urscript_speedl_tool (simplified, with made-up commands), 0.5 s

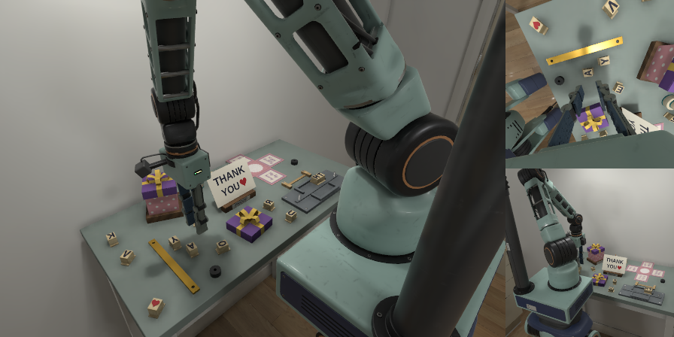R -144 447 523, 2 100 1, -68 1 73, 31. Base. Camera 1358, -1 51 86, 100 3 0

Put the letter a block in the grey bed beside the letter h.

speedl(in_tool([0.030, 0.001, 0.041, 0.00, 0.00, 0.23]), a=5)
rq_move(198)
set_base([0.000, 0.000, 0.000])
